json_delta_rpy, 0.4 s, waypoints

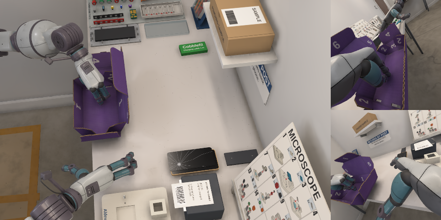R 778 -178 69, 2 85 -53, 100 1 4, 119, tips 21 -44 130, 30 160 131, 5 160 132. L 796 100 23, 24 -12 -96, -44 87 -22, 0, tips 14 -51 150, 31 -58 153, 8 -55 85. Base. Camera 893 -789 1132, 9 59 -81, 99 -15 0

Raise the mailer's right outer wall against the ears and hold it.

{"right": {"position": {"x": 1.2, "y": 0.0, "z": -1.1}, "rotation": {"roll": 0.0, "pitch": 0.1, "yaw": 0.0}, "thumb": {"thumb_x": 0.3, "thumb_y": -0.7, "thumb_z": -0.8}, "index": {"index_x": -0.1, "index_y": 0.2, "index_z": -0.1}, "middle": {"middle_x": 0.1, "middle_y": 0.0, "middle_z": -0.1}}, "left": {"position": {"x": 0.5, "y": -0.3, "z": -8.4}, "rotation": {"roll": 0.4, "pitch": 0.1, "yaw": 0.0}, "thumb": {"thumb_x": 4.2, "thumb_y": -27.0, "thumb_z": -11.3}, "index": {"index_x": 5.7, "index_y": 23.1, "index_z": -11.0}, "middle": {"middle_x": 0.0, "middle_y": 0.0, "middle_z": -4.1}}}
